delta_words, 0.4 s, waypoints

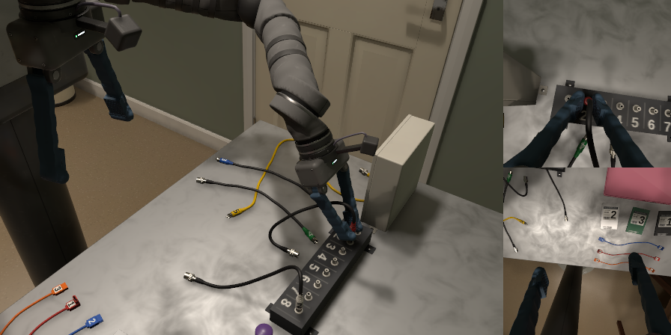R -203 322 464, 0 100 0, -34 0 -94, 124. L 175 597 573, 39 87 -30, -60 0 -80, 10. Camera 660, 0 62 78, 100 0 0

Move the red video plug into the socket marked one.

R right 0 L up 15 tipaway 0 close 10
